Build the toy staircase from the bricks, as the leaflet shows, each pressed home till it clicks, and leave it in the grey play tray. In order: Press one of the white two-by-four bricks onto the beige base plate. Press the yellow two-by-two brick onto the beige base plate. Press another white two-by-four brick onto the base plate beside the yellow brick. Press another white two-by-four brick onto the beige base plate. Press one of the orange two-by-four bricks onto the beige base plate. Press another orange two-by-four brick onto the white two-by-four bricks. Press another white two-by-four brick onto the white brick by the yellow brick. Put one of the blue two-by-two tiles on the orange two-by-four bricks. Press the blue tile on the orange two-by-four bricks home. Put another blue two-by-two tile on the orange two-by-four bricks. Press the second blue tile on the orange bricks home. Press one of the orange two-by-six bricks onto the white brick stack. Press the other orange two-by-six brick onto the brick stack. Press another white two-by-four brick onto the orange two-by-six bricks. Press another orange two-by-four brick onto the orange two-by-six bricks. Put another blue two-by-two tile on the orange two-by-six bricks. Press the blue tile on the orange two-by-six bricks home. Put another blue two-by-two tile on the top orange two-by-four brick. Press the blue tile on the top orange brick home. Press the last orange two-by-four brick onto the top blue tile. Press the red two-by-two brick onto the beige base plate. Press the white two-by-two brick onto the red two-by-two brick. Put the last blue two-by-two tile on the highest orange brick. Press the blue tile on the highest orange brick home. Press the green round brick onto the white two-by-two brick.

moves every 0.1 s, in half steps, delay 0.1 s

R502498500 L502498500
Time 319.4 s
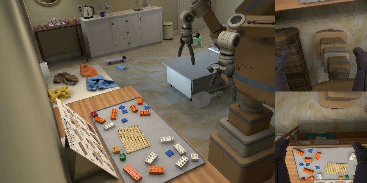C530 R561621552500600500538500407126t500426646i500574647e590551602 L586629466500600500462500593126t500575646i500426647e639557446

B501499497
B504498490
R502498502 L502498502 B508496481
B512493471
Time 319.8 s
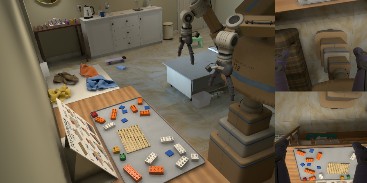C530 R560621554500600500536500407126t500426646i500574647e590551602 L584629467500600500464500593126t500575646i500426647e637557447

B515490461
B519488452
B522487444
B524485438
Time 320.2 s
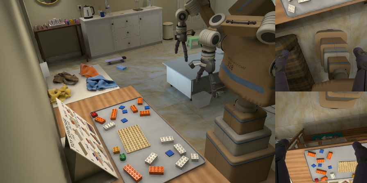C530 R555621568500600500524500403126t500426646i500574647e590551611 L568629479500600500476500597126t500575646i500426647e620557451

B527483432
B530481426
B531480422
B531479419
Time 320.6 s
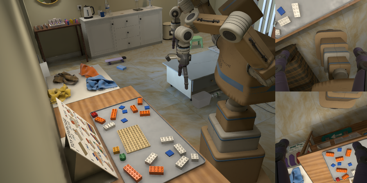C530 R550621593500600500503500400126t500426646i500574647e594551627 L545629503500600500497500600126t500575646i500426647e591557464

B532479418
B532479419
B531479420
B530480423
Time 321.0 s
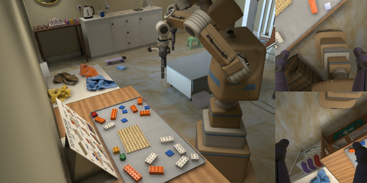C530 R552621622500600500479500402126t500426646i500574647e602551645 L524629537500600500521500598126t500575646i500426647e560557487

B528482427
B527483430
B525484438
B522486444
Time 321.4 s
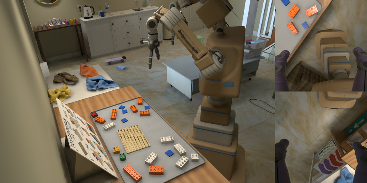C530 R559621647500600500458500409126t500426646i500574647e614551659 L514629569500600500542500591126t500575646i500426647e538557514

B519489452
B516490460
B512492470
B508495480
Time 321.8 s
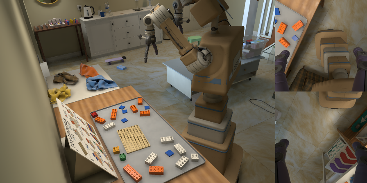C530 R566622662500600500446500416126t500426646i500574647e623551666 L511629591500600500553500584126t500575646i500426647e526557535

B504498489
hold
hold
hold
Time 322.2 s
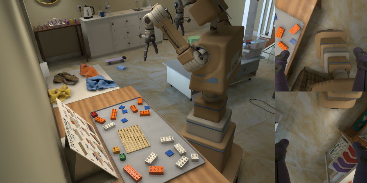C530 R568621664500600500444500417126t500426646i500574647e626551668 L511629595500600500556500583126t500575646i500426647e524557540

hold
R502500500
R502510498e484528519 L502510498e496516504
R502526498e474554530 L502528498e491536507
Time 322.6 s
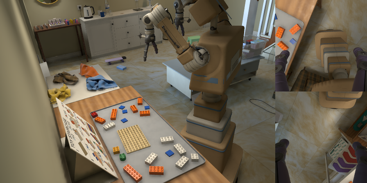C530 R568622664500600500444500417126t500426646i500574647e625553670 L511630595500600500556500583126t500575646i500426647e523558541

R500542498e480560522 L500542498e487550507
R500548498e489552511 L500546498e484554505
R502544498e492546505 L502544496e486552505
R504532496e496540498 L504534496e493548507
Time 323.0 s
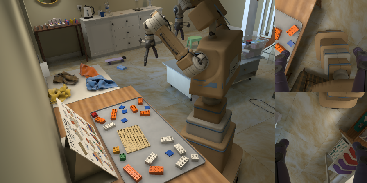C530 R568632665500600500444500417126t500426646i500574647e622562673 L511639595500600500556500583126t500575646i500426647e521566541

R504514496e498524494 L504516498e495532508
Le497516508
hold
hold
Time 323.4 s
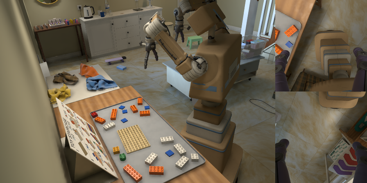C530 R568635664500600500444500417126t500426646i500574647e623568673 L511642595500600500556500583126t500575646i500426647e520573541

hold
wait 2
L504502496502498498500
L503508494503494492500
L503514492505492486500
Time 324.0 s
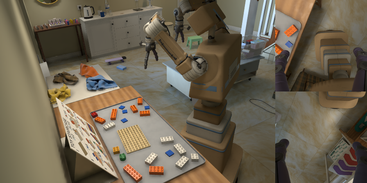C530 R568635664500600500444500417126t500426646i500574647e623568673 L511643595502600501555499584126t500575646i500426647e518574540

L505520492506488481500
L505526488508482477500
L503530484510478471500e441554465
L503532482509474467500e438566457
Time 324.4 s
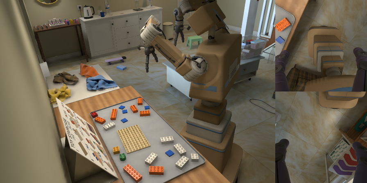C530 R568635664500600500444500417126t500426646i500574647e623568673 L512647594514599505546489588126t500575646i500426647e511579536

L502534476509468465500e439574445
L500536470509462461500e444582430
L495538462509456459500e453590420
L490540455507452459500e464596409
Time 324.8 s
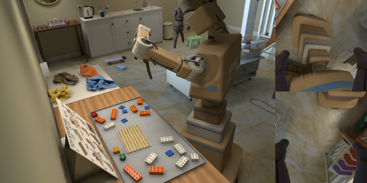C530 R568635664500600500444500417126t500426646i500574647e623567673 L513655589536592518520474595126t500575646i500426647e498594523

L486540447503446460500e480596401
L481542437499440460500e495594392
L478544426497436460500e516588382
L477544416491434465500e537574385
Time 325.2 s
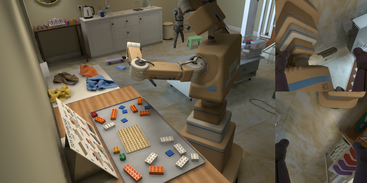C530 R568635664500600500444500417126t500426646i500574647e623568673 L509664579550578538472473592126t500575646i500426647e494615501

L476544402485430467500e555560383
L479540393482430471500e571532386
L484538385476430474500e582508395
L490532378470432478500
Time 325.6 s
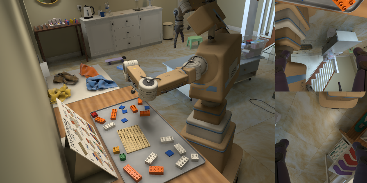C530 R568635664500600500444500417126t500426646i500574647e623568673 L504674558543570556425493566126t500575646i500426647e505627474

L496524374466432483500
L504514373463436487500e595448434
L508504377459440491500e590424452
L513494385457448493500e576416476
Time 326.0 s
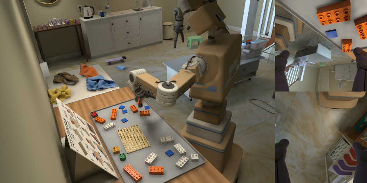C530 R568635664500600500444500417126t500426646i500574647e623568673 L501680531524579556403515520126t500575646i500426647e527621456

L515484394459452495500e569416490
L516478404458458499500e560414503
L517472416458464501500e550412518
L518470430462470501500e538418527
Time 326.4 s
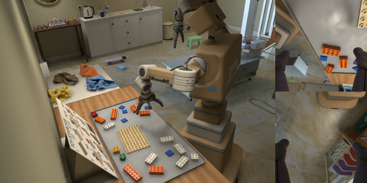C530 R568635664500600500444500417126t500426646i500574647e622568673 L503678508509593536404517478126t500575646i500426647e543602453

L515470443466474503500e529426532
L512472455470480502500e521438532
L511474463474484502500e515446533
L510478473480490502500e508458529
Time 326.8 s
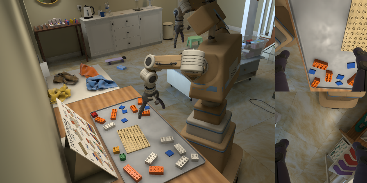C530 R568635664500600500444500417126t500426646i500574647e622568673 L506672494502599512410507456126t500575646i500426647e551586459

L506482481486492503500e506470522
L505488490492496503500
L504494496496498500500
hold
